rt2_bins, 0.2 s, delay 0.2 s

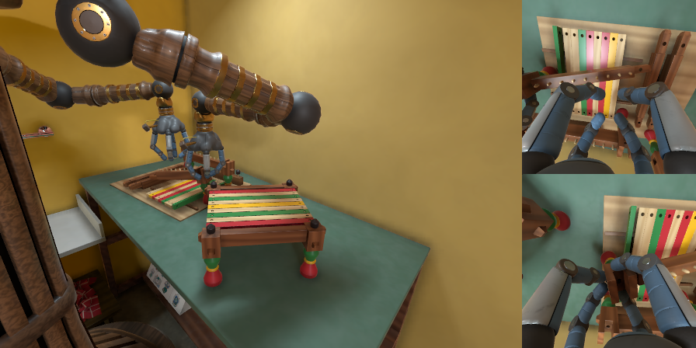R 529 -183 134, 0 -1 -100, 86 51 0, 31, tips 0 -19 169, 31 -14 175, -1 32 175, -15 -1 169. L 595 20 167, 0 -7 -100, -55 84 -6, 47, tips 0 36 177, 29 7 175, -6 -31 176, -33 -5 177. Base. Camera -312 -667 517, 89 27 -37, 31 -95 3

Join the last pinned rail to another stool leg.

0 128 128 128 128 128 128 234 128 128 128 129 131 128 127 128 129 128 127 128 164 144 133 130 128 122 156 128 128 128 129 127 128 128 128 128 127 128 128 128 128 128
